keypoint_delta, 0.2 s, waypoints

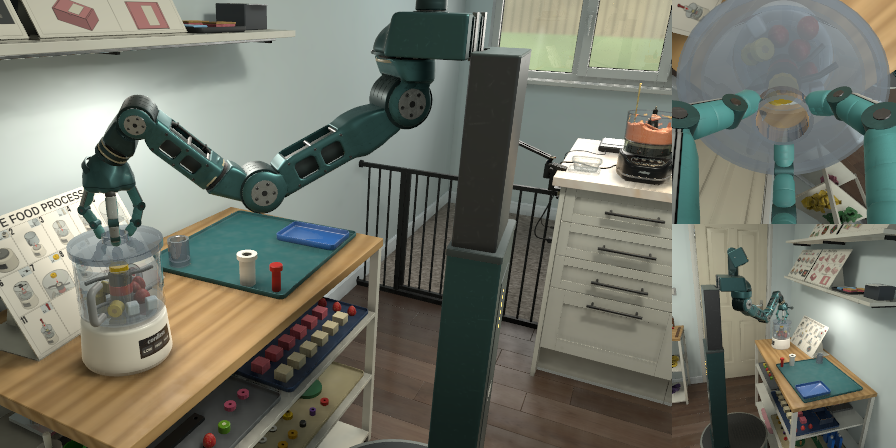R -420 428 1066, 0 100 1, 99 0 -17, 42, tips 0 -30 151, 24 14 151, -26 15 151. Base. Camera 699, 1 35 94, 100 -2 0

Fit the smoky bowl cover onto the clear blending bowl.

R500501499515500496485500501t500531484i465480476m537477474 B500500500
